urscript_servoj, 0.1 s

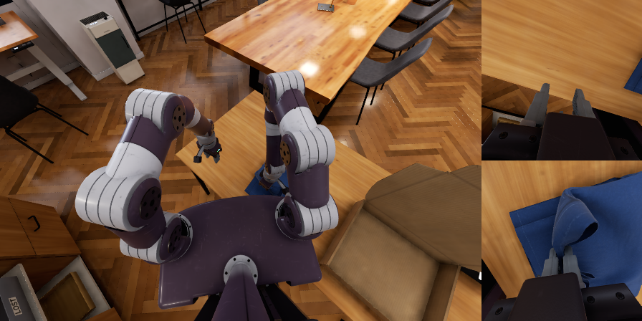R joints -5 46 25 135 0 -25 -36, 249 -173 54, -1 0 -100, 65 -76 0, 11. L joints -20 17 52 84 1 27 -22, 398 67 131, -1 0 -100, -65 -76 1, 41. Torso joints 785. Base. Camera 5 -9 841, 45 -7 -89, -14 -99 0
servoj([-0.0853, 0.8005, 0.4416, 2.3476, -0.0014, -0.4431, -0.6233]) # right
rq_move(226) # right
servoj([-0.3426, 0.3031, 0.9131, 1.4669, 0.0113, 0.4649, -0.3770]) # left
rq_move(145) # left
set_torso([0.785])
set_base([0.000, 0.000, 0.0000])

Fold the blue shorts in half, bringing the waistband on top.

servoj([-0.0865, 0.8084, 0.4440, 2.3408, -0.0029, -0.4458, -0.6214]) # right
rq_move(240) # right
set_base([0.000, 0.000, -0.0001])
